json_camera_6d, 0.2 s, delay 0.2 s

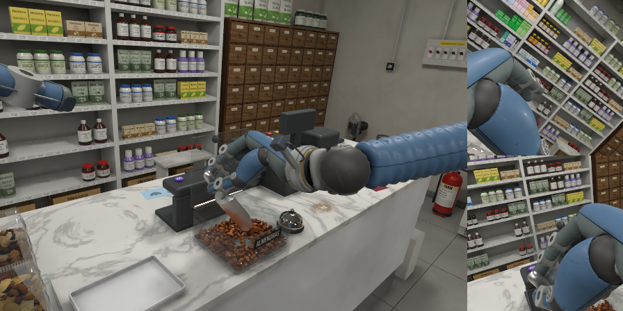R -41 57 738, -76 50 41, 0 -63 77, 14, tips 26 54 198, 41 95 199, 11 93 199, -19 69 90. L -262 -94 336, 33 -5 94, 88 38 -29, 154, tips 26 17 196, 37 -167 199, 7 -168 200, -22 -169 194. Camera 523, 7 -94 -34
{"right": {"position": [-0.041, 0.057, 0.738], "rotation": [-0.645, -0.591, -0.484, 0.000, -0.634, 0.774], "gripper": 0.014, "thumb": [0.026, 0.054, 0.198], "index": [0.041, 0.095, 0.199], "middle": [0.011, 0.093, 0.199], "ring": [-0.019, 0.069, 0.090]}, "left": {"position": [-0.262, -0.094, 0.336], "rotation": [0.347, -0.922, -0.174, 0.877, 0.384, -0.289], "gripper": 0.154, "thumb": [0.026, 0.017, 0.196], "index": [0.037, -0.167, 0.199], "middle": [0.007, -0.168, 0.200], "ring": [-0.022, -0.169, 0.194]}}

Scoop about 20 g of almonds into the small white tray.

{"right": {"position": [-0.072, 0.009, 0.696], "rotation": [-0.691, -0.539, -0.481, -0.013, -0.656, 0.755], "gripper": 0.000, "thumb": [0.030, 0.081, 0.189], "index": [0.039, 0.081, 0.194], "middle": [0.010, 0.082, 0.195], "ring": [-0.019, 0.069, 0.090]}, "left": {"position": [-0.262, -0.094, 0.335], "rotation": [0.346, -0.921, -0.176, 0.877, 0.385, -0.289], "gripper": 0.154, "thumb": [0.026, 0.017, 0.196], "index": [0.037, -0.167, 0.199], "middle": [0.007, -0.168, 0.200], "ring": [-0.022, -0.169, 0.194]}}
